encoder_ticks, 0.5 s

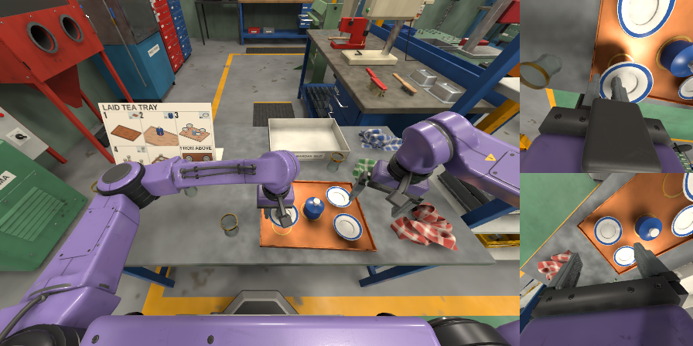R joints 158 79 40 131 69 119 -145, 361 -299 991, 0 0 -100, 46 89 0, 94. L joints 84 15 97 107 -53 -120 133, 377 -39 899, 0 0 -100, 1 -100 -1, 25. Torso joints 679. Base. Head 0 50. Camera 127 -1 1391, 64 0 -77, 0 -100 0
3843,2948,2506,3543,2835,3397,401,94,3009,2220,3150,3267,1449,686,3558,25,679,0,0,2048,2050,2617

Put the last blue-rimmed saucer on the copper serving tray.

3840,2950,2504,3545,2832,3393,404,94,2937,2212,3128,3256,1347,723,3530,22,682,0,0,2048,2050,2616
